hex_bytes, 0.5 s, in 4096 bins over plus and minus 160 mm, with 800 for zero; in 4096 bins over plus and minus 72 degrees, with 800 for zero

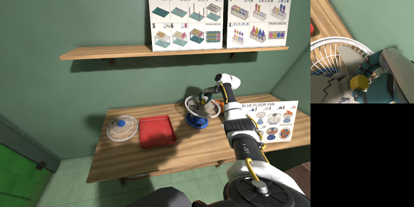R 366 486 619, 0 100 0, -59 0 80, 24, tips 14 27 124, 25 66 125, 6 66 125, -10 43 56, -22 41 51. Base. Camera 704, 0 63 77, 100 0 0

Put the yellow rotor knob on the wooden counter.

8208096D08047FC806ED88018207F27F67EE7FD7F67E97FD800800800800800800800800800
